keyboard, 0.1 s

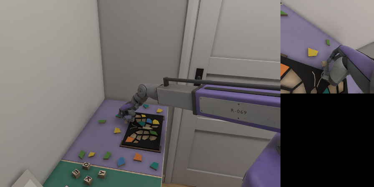R -59 612 819, 5 100 -2, -90 6 42, 0, tips 18 34 105, 19 60 104, 7 32 71, -8 28 65, -17 31 57. Base. Camera 650, 1 47 88, 100 -2 0

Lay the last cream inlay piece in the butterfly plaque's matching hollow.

> d7 r1 s2 i1 e7 l1 thumb -1 1 -1 middle 0 1 0 ring 0 1 -2
